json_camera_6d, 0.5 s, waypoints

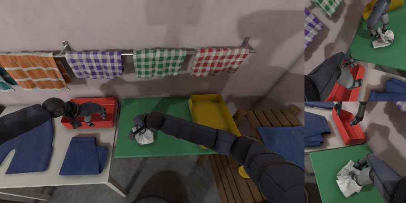R -56 152 714, 3 68 74, -62 -56 54, 5, tips 16 40 123, 22 59 126, 4 59 125, -13 54 122, -27 56 109. L -270 95 691, 0 64 77, -67 57 -48, 46, tips 15 -16 124, 21 -78 125, 4 -77 125, -13 -78 121, -28 -80 109. Base. Head 0 50. Camera 1534, 0 -64 -77
{"right": {"position": [-0.056, 0.152, 0.714], "rotation": [-0.781, 0.478, -0.403, -0.624, -0.560, 0.544], "gripper": 0.005, "thumb": [0.016, 0.040, 0.123], "index": [0.022, 0.059, 0.126], "middle": [0.004, 0.059, 0.125], "ring": [-0.013, 0.054, 0.122], "little": [-0.027, 0.056, 0.109]}, "left": {"position": [-0.270, 0.095, 0.691], "rotation": [0.744, 0.514, -0.427, -0.669, 0.571, -0.476], "gripper": 0.046, "thumb": [0.015, -0.016, 0.124], "index": [0.021, -0.078, 0.125], "middle": [0.004, -0.077, 0.125], "ring": [-0.013, -0.078, 0.121], "little": [-0.028, -0.080, 0.109]}, "base": [0.000, 0.000, 0.000], "head": [0.000, 0.874]}

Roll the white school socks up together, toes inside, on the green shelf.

{"right": {"position": [-0.039, 0.121, 0.696], "rotation": [-0.758, 0.499, -0.420, -0.652, -0.593, 0.472], "gripper": 0.000, "thumb": [0.017, 0.055, 0.117], "index": [0.021, 0.047, 0.122], "middle": [0.004, 0.055, 0.123], "ring": [-0.013, 0.054, 0.122], "little": [-0.027, 0.055, 0.109]}, "left": {"position": [-0.270, 0.095, 0.691], "rotation": [0.744, 0.514, -0.427, -0.669, 0.571, -0.476], "gripper": 0.046, "thumb": [0.015, -0.016, 0.124], "index": [0.021, -0.078, 0.125], "middle": [0.004, -0.077, 0.125], "ring": [-0.013, -0.078, 0.121], "little": [-0.028, -0.080, 0.109]}, "base": [0.000, 0.000, 0.000], "head": [0.002, 0.874]}
